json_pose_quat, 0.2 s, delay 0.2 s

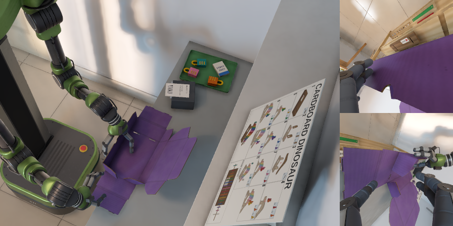R 535 -210 862, 18 81 -55, -44 57 70, 82, tips 0 -49 146, 12 49 147, -12 50 147. L 515 -25 813, 29 -60 -75, 72 65 -24, 100, tips 0 60 145, 12 -57 147, -12 -58 147. Base. Camera 998 -696 2471, -18 49 -85, 91 40 4
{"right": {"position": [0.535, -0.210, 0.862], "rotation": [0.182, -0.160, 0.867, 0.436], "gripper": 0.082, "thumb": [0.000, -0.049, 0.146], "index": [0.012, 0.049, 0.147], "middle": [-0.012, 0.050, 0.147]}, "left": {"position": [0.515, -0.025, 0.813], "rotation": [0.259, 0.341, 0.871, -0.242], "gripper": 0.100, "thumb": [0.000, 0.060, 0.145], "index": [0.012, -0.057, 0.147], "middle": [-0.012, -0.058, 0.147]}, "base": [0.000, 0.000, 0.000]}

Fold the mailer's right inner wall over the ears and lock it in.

{"right": {"position": [0.488, -0.242, 0.853], "rotation": [0.257, 0.117, 0.810, 0.514], "gripper": 0.049, "thumb": [0.000, -0.034, 0.146], "index": [0.012, 0.032, 0.147], "middle": [-0.012, 0.032, 0.147]}, "left": {"position": [0.516, -0.027, 0.801], "rotation": [0.236, 0.324, 0.878, -0.261], "gripper": 0.105, "thumb": [0.000, 0.063, 0.145], "index": [0.012, -0.058, 0.147], "middle": [-0.012, -0.057, 0.147]}}
